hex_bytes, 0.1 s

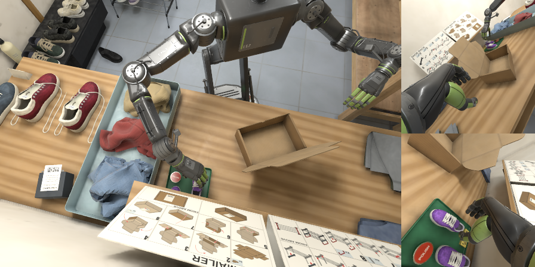R -41 941 150, -4 94 -34, 98 -2 -19, 50, tips 15 14 124, 21 79 125, 4 79 126, -12 80 121, -27 81 109. L 611 844 455, -28 91 -29, 65 41 65, 49, tips 15 -15 124, 21 -79 125, 4 -79 125, -12 -80 121, -27 -81 109. Base. Camera 1078, -1 94 34, 100 1 0

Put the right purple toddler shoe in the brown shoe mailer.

80280F7F980080080079E8008008008008008008008008008008008008008008007F58107FF8008008007C68008008008008008008008008008008008008008008008127D081C
